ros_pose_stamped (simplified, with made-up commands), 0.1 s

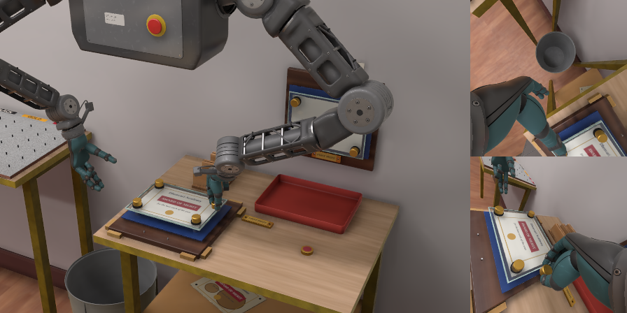R 69 -124 106, 0 0 -100, 79 61 -1, 16, tips 15 30 124, 24 62 125, 6 61 125, -11 43 56. L 89 241 94, 0 -87 -50, 0 -50 87, 96, tips 15 12 123, 24 -106 124, 6 -106 125, -10 -41 66. Base. Camera -1231 -764 1025, 80 36 -47, 42 -91 1
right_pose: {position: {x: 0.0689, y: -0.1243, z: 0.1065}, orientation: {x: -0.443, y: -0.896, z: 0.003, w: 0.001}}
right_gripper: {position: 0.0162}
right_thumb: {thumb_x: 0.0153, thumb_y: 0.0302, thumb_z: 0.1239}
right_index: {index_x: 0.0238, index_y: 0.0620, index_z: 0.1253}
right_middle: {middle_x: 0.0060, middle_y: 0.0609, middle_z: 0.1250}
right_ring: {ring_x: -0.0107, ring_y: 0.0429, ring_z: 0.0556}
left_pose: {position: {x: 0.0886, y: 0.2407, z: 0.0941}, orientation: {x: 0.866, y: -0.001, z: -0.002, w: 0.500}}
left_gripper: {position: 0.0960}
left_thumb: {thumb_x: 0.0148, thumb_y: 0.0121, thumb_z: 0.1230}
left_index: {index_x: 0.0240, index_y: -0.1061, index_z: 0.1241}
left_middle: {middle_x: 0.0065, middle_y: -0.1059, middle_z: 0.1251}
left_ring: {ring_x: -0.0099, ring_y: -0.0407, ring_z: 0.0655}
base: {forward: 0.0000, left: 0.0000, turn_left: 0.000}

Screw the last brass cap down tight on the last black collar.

right_pose: {position: {x: 0.1085, y: -0.1075, z: 0.1065}, orientation: {x: -0.359, y: -0.933, z: 0.003, w: 0.001}}
right_gripper: {position: 0.0016}
right_thumb: {thumb_x: 0.0167, thumb_y: 0.0409, thumb_z: 0.1211}
right_index: {index_x: 0.0229, index_y: 0.0571, index_z: 0.1241}
right_middle: {middle_x: 0.0056, middle_y: 0.0565, middle_z: 0.1233}
right_ring: {ring_x: -0.0108, ring_y: 0.0429, ring_z: 0.0555}
left_pose: {position: {x: 0.0888, y: 0.2405, z: 0.0943}, orientation: {x: 0.866, y: -0.001, z: -0.002, w: 0.500}}
left_index: {index_x: 0.0240, index_y: -0.1063, index_z: 0.1246}
left_middle: {middle_x: 0.0064, middle_y: -0.1060, middle_z: 0.1247}
left_ring: {ring_x: -0.0099, ring_y: -0.0405, ring_z: 0.0650}
base: {forward: 0.0000, left: -0.0001, turn_left: 0.000}
